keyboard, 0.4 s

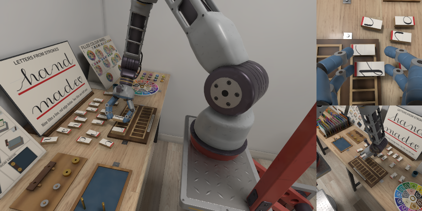R -137 452 582, -14 83 -53, -99 -6 16, 52, tips 18 -34 147, 18 34 146, -18 35 147, -18 -35 146. Base. Camera 521, 5 54 84, 100 -9 0

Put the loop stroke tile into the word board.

> d7 f6 s13
